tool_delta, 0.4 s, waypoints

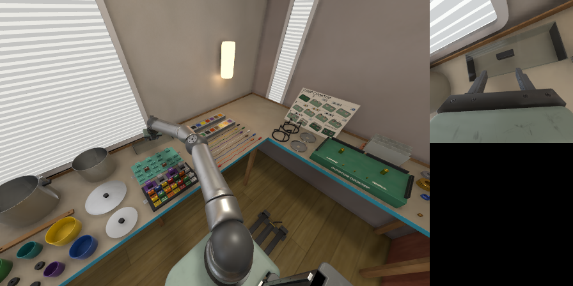R -450 673 768, -43 83 36, 85 24 47, 63. Base. Camera 772, 0 68 73, 100 0 0

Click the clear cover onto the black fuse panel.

R543504527487514471500
